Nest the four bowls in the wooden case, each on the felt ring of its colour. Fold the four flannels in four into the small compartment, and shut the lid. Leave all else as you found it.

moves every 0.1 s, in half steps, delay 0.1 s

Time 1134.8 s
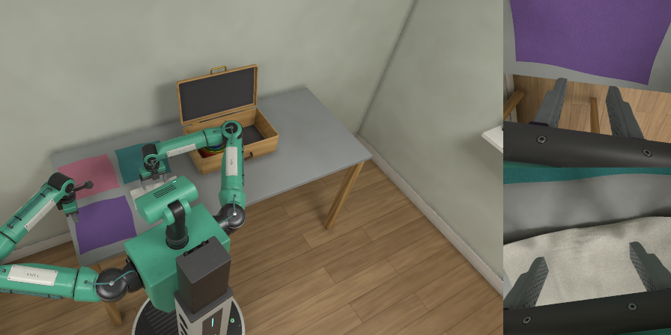C548 R421866537502600500587498550092e508794561 L352845472500600500543500410044e314799388

R501516499e497510503
R501508499e499504501
R501504499
hold
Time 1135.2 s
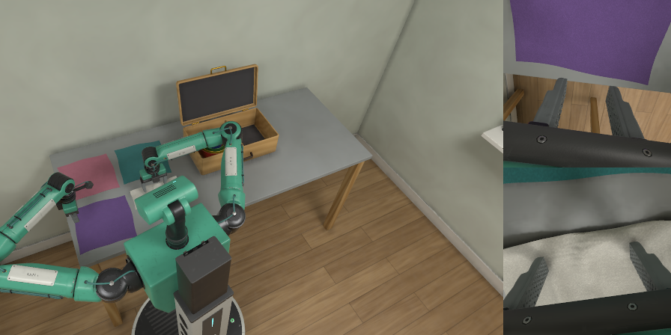C548 R421869537501600500587499550092e508795562 L352845472500600500543500410044e314799388

hold
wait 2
R501502499
R503504500
R503504500500500500497
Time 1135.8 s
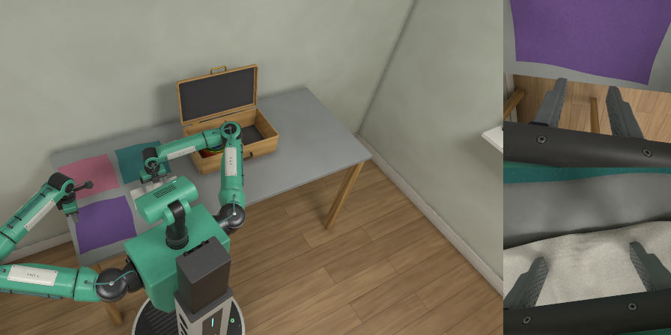C548 R421870537502600500587499550092e508795562 L352845472500600500543500410044e314799388

R501504499500500500508
R501506499501500501490
R501506499
R501504499
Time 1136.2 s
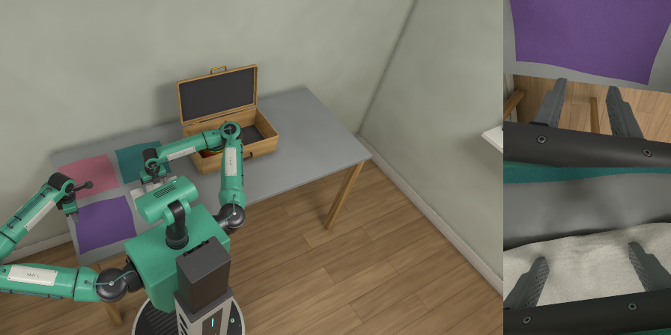C548 R421871537501600501587499550081e508796562 L352845472500600500543500410044e314799388

R503506500500500500509
hold
hold
R501504499
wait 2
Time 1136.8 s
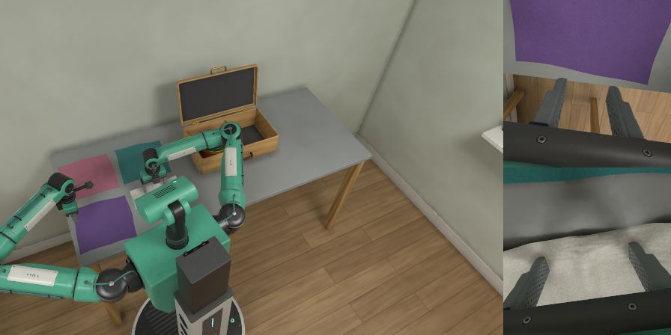C548 R421871537501600501587499550090e508796562 L352845472500600500543500410044e314799388

hold
hold
R503504500500500500494
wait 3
R501506499500500500493
